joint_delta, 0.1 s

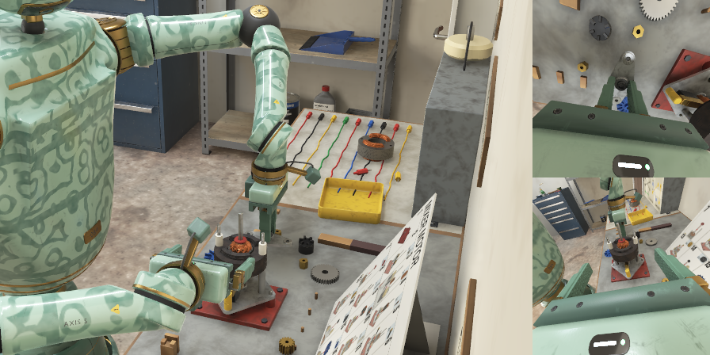R joints 63 60 -67 103 -54 62 -99, 455 -135 192, -4 95 -30, 100 4 0, 110. L joints 108 36 -123 109 108 -72 93, 448 172 62, 0 0 -100, 2 -100 0, 23. Torso joints 302. Base. Camera 818 -995 823, -27 84 -46, 95 32 2

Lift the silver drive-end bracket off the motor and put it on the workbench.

R500500500500500500499500 L480495497490478513501484 B500500500
